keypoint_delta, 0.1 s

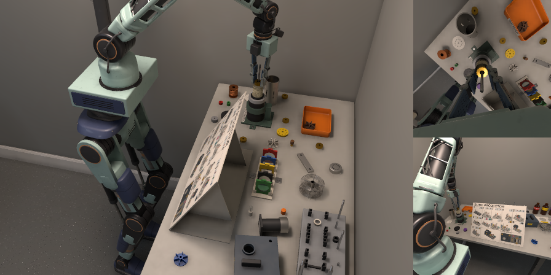R 193 920 1366, 0 100 1, 78 0 -63, 28. Base. Camera 1109, 0 66 75, 100 0 0

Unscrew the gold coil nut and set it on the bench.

R500498500518500473482500527 B500500500
